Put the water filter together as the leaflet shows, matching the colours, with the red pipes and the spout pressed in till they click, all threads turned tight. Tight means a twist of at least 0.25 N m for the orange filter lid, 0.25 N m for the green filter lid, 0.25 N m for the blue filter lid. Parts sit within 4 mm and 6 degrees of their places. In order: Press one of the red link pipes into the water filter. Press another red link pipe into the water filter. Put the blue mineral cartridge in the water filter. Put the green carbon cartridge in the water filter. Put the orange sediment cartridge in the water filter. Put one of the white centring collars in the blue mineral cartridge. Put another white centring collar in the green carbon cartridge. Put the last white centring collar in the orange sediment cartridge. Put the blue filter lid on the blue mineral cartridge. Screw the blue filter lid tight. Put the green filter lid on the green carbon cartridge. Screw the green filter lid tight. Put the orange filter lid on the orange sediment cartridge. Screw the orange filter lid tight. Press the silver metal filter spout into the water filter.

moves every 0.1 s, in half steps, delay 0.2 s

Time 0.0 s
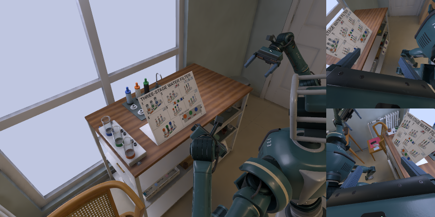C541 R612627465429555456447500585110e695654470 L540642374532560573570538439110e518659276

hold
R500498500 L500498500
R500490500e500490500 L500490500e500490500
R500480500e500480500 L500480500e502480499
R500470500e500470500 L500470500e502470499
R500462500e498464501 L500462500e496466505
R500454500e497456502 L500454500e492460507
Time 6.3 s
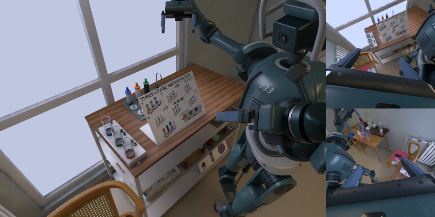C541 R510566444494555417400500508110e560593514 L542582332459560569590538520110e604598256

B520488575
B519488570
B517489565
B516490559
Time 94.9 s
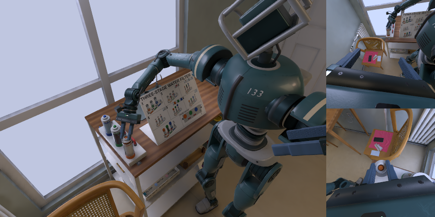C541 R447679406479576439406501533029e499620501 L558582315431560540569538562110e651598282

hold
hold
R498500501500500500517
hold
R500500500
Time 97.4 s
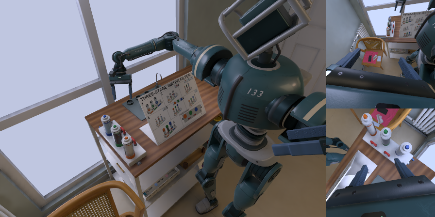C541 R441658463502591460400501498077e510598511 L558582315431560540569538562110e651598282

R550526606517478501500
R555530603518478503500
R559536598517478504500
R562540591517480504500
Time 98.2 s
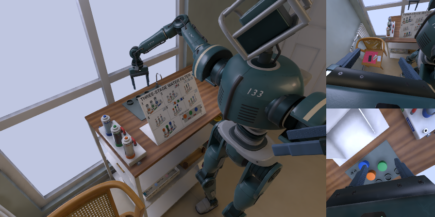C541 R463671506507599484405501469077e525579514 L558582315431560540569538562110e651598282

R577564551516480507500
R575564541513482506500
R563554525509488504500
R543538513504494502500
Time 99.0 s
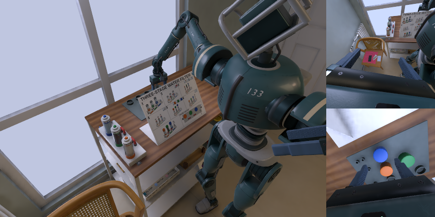C541 R488692524501600500414501449077e532576515 L558582315431560540569538562110e651598282

L500502500
R498510501e500510500 L500510500e499512498
R498526501e500528500 L500526500e499528498
R500542500e500542500 L500542500e500542500
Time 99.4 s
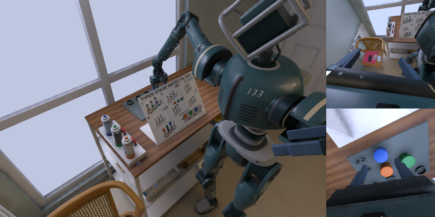C541 R489692523501600500414501449077e532576515 L558582315431560540569538562110e652598282

R500546500e500546500 L500548500e501546502
R500544500e500544500 L500544500e500544500
R500534500e503536501 L500534500e495538496
R500516500e503520501 L500516500e495522496
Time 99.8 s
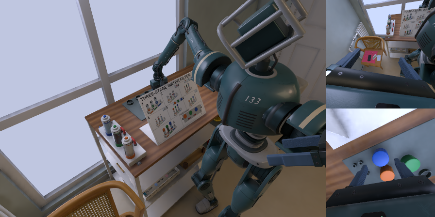C541 R489701524501600500414501449077e532584515 L558591315431560540569538562110e652605282

hold
R500500500
hold
hold
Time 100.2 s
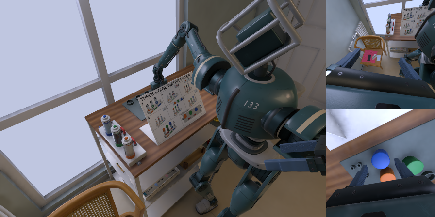C541 R489704524501600500414501449077e533588515 L558594315431560540569538562110e651611282

R500524500
R500546500
R500554500
R498544501
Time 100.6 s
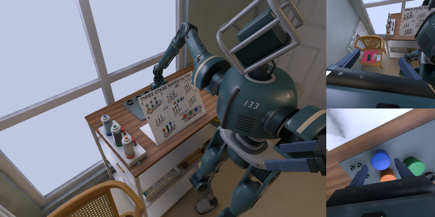C541 R489707523501600500414501449077e532589515 L558594315431560540569538562110e651610282

R500524500
R500508500
hold
R500500500500500500478
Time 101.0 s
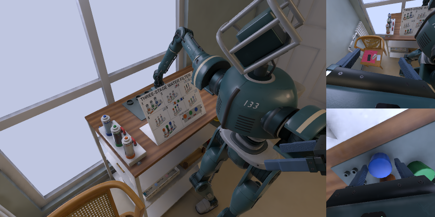C541 R488714523501600500414501449077e527595515 L558594315431560540569538562110e651610282

hold
hold
hold
hold
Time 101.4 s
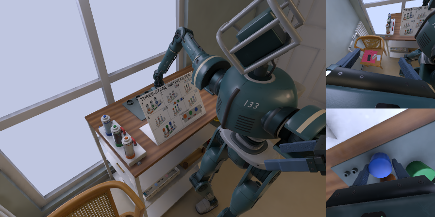C541 R488715523501600500414501449059e527595515 L558594315431560540569538562110e651610282

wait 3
R500492500
R500482500
R501468502
R499456498
R494436494
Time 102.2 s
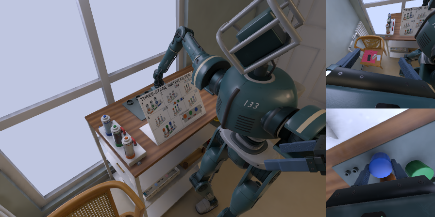C541 R489713524501600500414501449058e528594515 L558594315431560540569538562110e651610282

R486418485500498500500
R469410470500488500500
R451416452499478498500
R439428444499470498500
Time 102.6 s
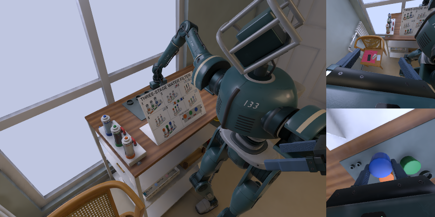C541 R487700522501600500414501449058e533586514 L558594315431560540569538562110e651610282

R433438438500464500500
R430446433500460500500e482514502
R432454432500460500500
R430458433498462501500
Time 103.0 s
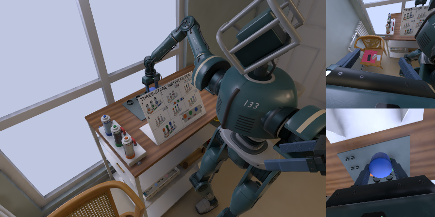C541 R475684511502600500426501433058e534582512 L558594315431560540569538562110e651610282

R431464435498462501500
R430468433500462500500
R430470433500462500500
R431472435500462500500
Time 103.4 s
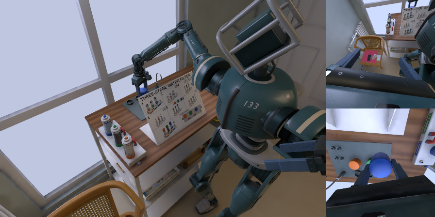C541 R461675497501600500448501414058e527588513 L558594315431560540569538562110e651611281

R430474433498462501500
R429478431498460501500
R428482434501460502500
R428486434501462502500e420626439
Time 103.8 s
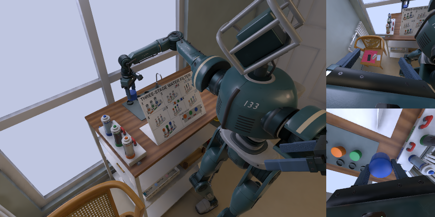C541 R446669483502600500474501403058e514602512 L558594315431560540569538562110e651611281

R430488433500462500500e418590421
R429490429500460500500e423546418
R431496430501460502500e431510423
R429502431501462502500e439492425
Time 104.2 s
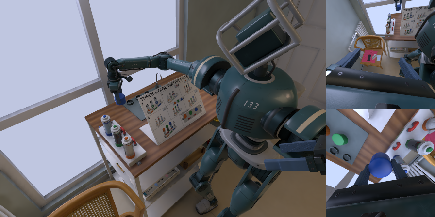C541 R431666469501600500502500400058e497627500 L558594315431560540569538562110e651611282

R435508437499464503500e448484431
R454514453499476503500e465474456
R474514476501490502500e486472481
R485516483500496500500e489462490
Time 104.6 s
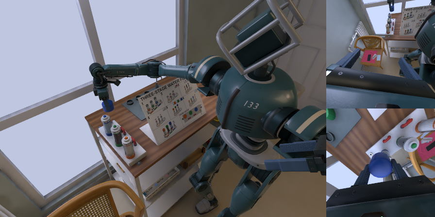C541 R417666454501600501530500405058e483627484 L558594315431560540569538562110e651611282

R486518485e494454494
R490512495498500501500e498460501
Re499478503
hold
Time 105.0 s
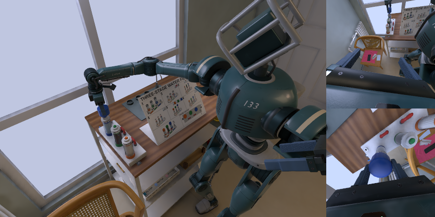C541 R412669450501600502535501406058e480619480 L558594315431560540569538562110e651611282

hold
hold
hold
R502514499
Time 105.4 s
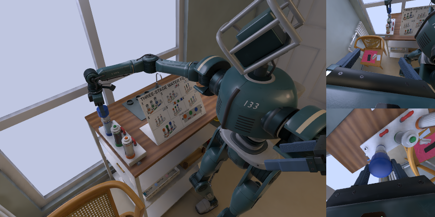C541 R412669450500600501535501406058e480616480 L558594315431560540569538562110e651611282

R501526497
R502530499
R500526500
R500522500
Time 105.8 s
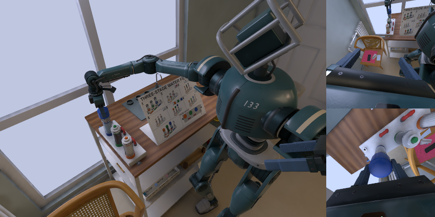C541 R412673450500600501535501406058e480617480 L558594315431560540569538562110e651611282

R500520500
R500518500
R500514500
R500506500
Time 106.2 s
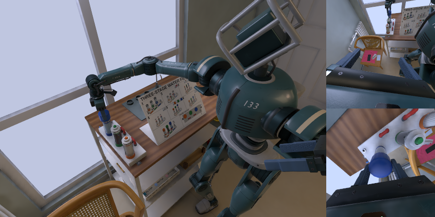C541 R412678450500600501535501406058e480619480 L558594315431560540569538562110e651611282

hold
hold
R500502500500550500500
R500502500500598500500
R500500500500622500500
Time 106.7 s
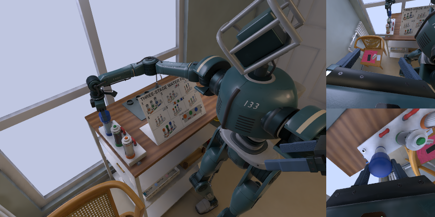C541 R412679450500600501535501406058e480620480 L558594315431560540569538562110e651611282

R500500500500622500500
R499500498500624500500
R501502497500624500500
R501502497500622500500
